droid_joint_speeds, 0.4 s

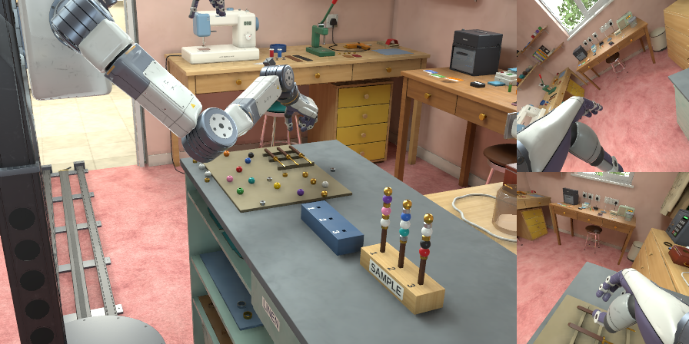R joints 42 17 -45 85 31 -61 53, 647 -12 101, 0 44 -90, 100 -1 0, 22, tips 15 29 124, 24 65 126, 6 66 125, -10 40 66, -22 39 60. L joints 79 74 -51 117 69 -96 52, 500 375 385, 0 0 -100, -96 -29 0, 96, tips 15 12 123, 21 -106 124, 4 -106 125, -13 -107 122, -28 -104 102. Torso joints 761. Base. Camera -22 -1452 591, 33 87 -37, 93 -36 0

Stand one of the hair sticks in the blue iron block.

[-0.10, -0.03, -0.02, -0.14, -0.10, 0.20, -0.02, 0.77, 0.000, 0.000, 0.000, 0.000, 0.000, 0.000, 0.000, 0.000, 0.000, 0.000, 0.000, 0.000, 0.000, 0.000, 0.000, 0.00, 0.00, 0.00, 0.00, 0.00, 0.00, 0.00, 0.00, 0.000, 0.000, 0.000, 0.000, 0.000, 0.000, 0.000, 0.000, 0.000, 0.000, 0.000, 0.000, 0.000, 0.000, 0.000, 0.000, 0.000, 0.000, 0.000]
